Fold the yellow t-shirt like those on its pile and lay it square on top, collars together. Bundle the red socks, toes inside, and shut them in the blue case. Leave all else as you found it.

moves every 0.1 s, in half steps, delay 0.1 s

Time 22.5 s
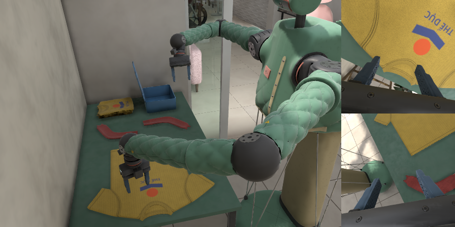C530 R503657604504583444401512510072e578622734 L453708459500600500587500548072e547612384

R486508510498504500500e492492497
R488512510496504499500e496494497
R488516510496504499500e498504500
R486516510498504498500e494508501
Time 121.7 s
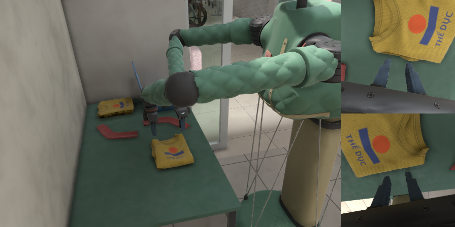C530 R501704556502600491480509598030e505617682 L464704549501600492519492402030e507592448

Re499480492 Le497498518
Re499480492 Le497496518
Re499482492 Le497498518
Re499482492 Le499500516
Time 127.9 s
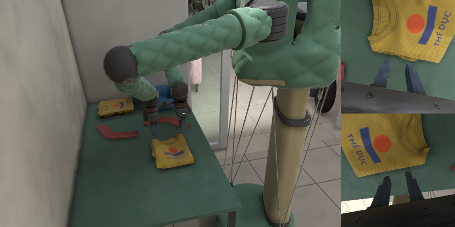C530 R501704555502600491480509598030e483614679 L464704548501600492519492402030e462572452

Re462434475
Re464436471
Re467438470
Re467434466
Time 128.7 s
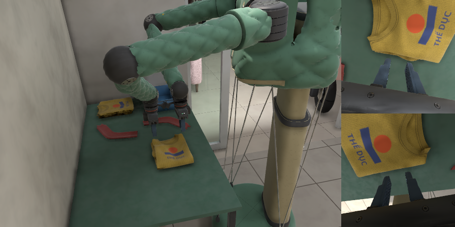C530 R501704555502600491480509598030e469587664 L464704548501600492519492402030e462572453

hold
hold
R504500503500500500504 L504500503500500500504e503514496
R502506502502500500508 L504506503502500500509e507530493
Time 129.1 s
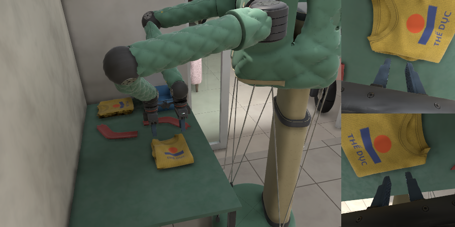C530 R501704556502600491480509598030e469586664 L464704548501600492519492402030e462573452

R501514504 L503514505e510542490
R501520504504500501505 L503520507504500501511e510542492
R499524508506500501500 L503524509504500501500e504532499
R499528508506500503504 L502528511504500503505
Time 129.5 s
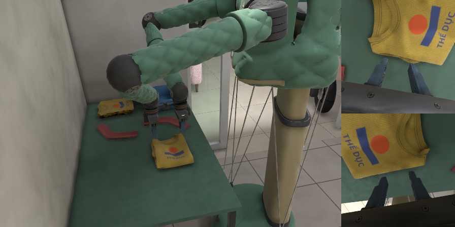C530 R501708556502600494480506598043e469589662 L465708549501600494519494402043e464580450

R500530510504500503500e501516492 L504530511506500501500
R500532510504500501504 L504532511506500501504
R499532508506502501500e510536504 L505530509504500501500
R501530506504502501505e519554518 L505530509504500501504
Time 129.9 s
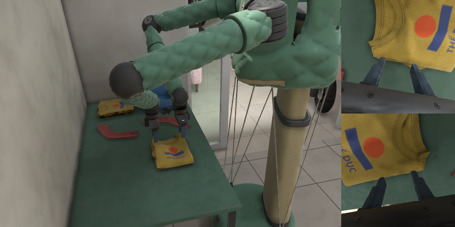C530 R500715558501600498480503598051e470594661 L465715551501600498519498402052e465586451

R501528506502500500500e516544513 L501526506
R501524506502500502500e508524501 L503522505502500502500
R502520502 L504522503
R502518500 L502518502
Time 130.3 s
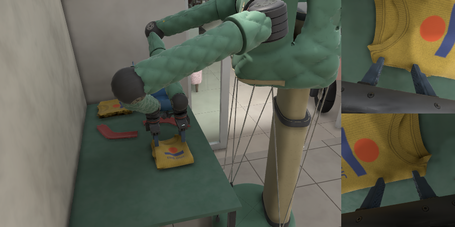C530 R500721559500600500481500598056e472601662 L465721552500600500519500402056e465590452

R502518500 L502516502
R502516502 L504516501
R502514502 L504516501e503522505
R504514503 L502512502e509528497
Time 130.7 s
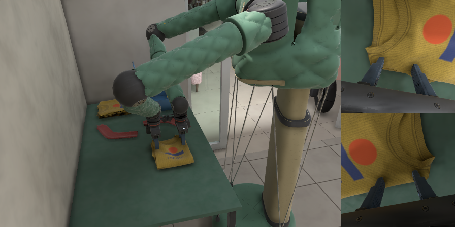C530 R499725559500600500481500598056e473604662 L465726552500600500519500402056e466594453

R504510501 L502508502e511530494
R502504500 L502506500e511526494
L502502500500500500500e506516499
hold
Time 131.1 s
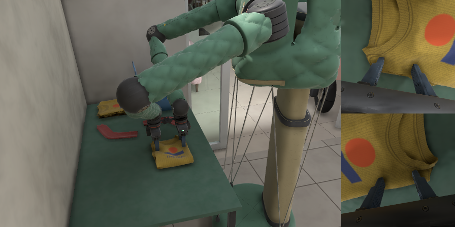C530 R500728559500600500481500598056e473605661 L465728552500600500519500402056e468598451

hold
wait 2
R502498502
R501498504
hold
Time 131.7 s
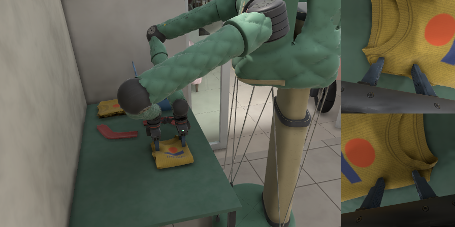C530 R499728559500600500481500598056e473605662 L465728552500600500519500402056e468598451

hold
R504498503
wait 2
R502500502
R502502502 L502502500
R502504502 L502504500
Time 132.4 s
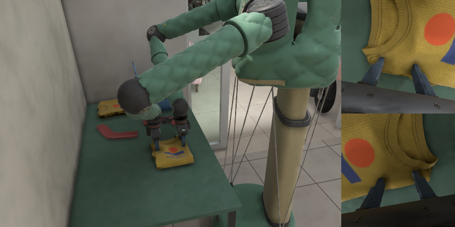C530 R499728559500600500481500598056e474605662 L465728552500600500519500402056e468598451

R502504500
hold
R502502502 L502504500
R502504502
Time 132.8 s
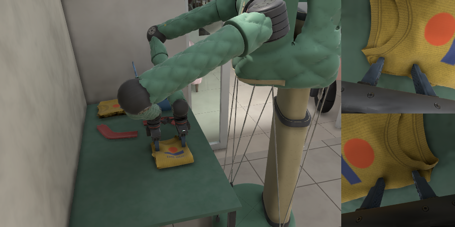C530 R499729559500600500481500598056e474606662 L465728552500600500519500402056e468599451

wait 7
R502504502 L502504500
hold
hold
R502504502500500500495 L502504500500500500496
R502506500
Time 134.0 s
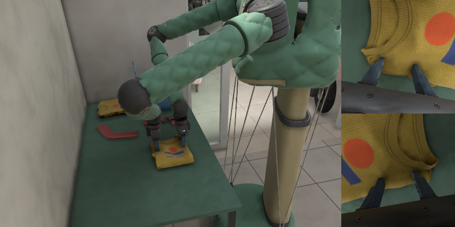C530 R499729559500600500481500598056e474606662 L465728552500600500519500402056e468599451

L502504500502500500496
hold
L504504501500500500497
hold
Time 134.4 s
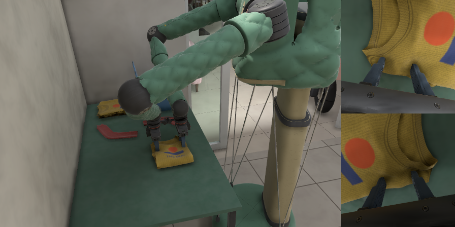C530 R499729559500600500481500598051e474606661 L465728552500600500519500402052e468599451

L502504500500500500496
hold
R504504501500500500495 L502504500502500500497
R504504499 L502504498
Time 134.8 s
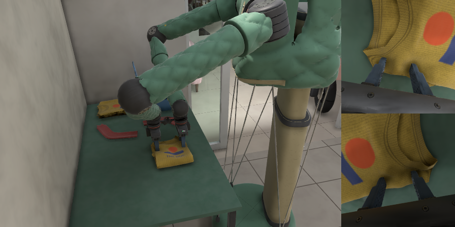C530 R499729559500600500481500598051e474606661 L465728552500600499519499402046e468599451

R503506496500500500490 L503504496502500502496
R503506496 L503504494
R504504499500500500496 L503504494500500500495
R505504497 L503506494
